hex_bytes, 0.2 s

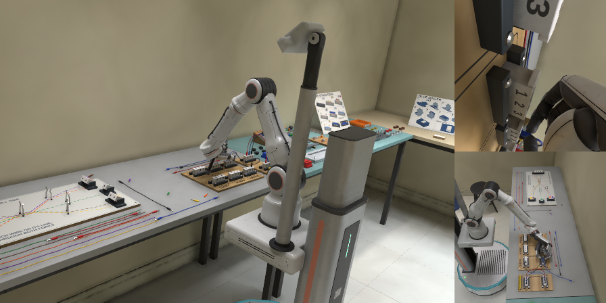R 102 723 2162, 75 36 56, -60 1 80, 0, tips 22 52 155, 26 79 158, 9 64 89, -15 61 79, -31 59 72. Base. Camera 785, 4 31 95, 99 -12 0

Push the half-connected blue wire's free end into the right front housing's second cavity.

800800800800800800F3280D7C77FF7F38557F38017F68698037E38477FE7CD841800800800
